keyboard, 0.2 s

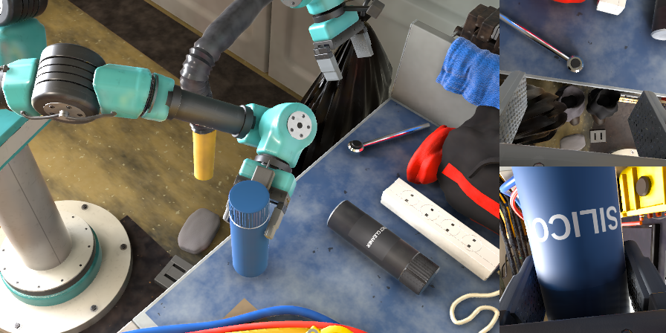R 10 800 524, -37 42 -83, 91 0 -41, 67. L 213 734 877, 42 81 -41, -70 0 -72, 94. Camera 1762, 1 78 63, 100 -1 0

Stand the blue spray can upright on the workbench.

R> f11 x10
